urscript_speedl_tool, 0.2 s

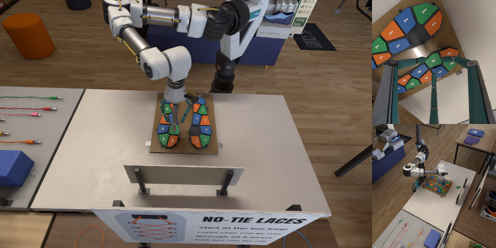R -26 666 541, -3 100 -5, -88 -5 -48, 51, tips 0 -32 199, 28 16 200, -28 16 199. Base. Camera 733, 2 78 63, 100 -3 0

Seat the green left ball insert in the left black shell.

speedl(in_tool([0.035, -0.003, 0.001, 0.10, -0.04, -0.17]), a=5)
rq_move(179)
set_thumb([0.000, 0.000, 0.000])
set_index([0.000, 0.000, 0.000])
set_middle([0.000, 0.000, 0.000])
set_base([0.000, 0.000, 0.00])
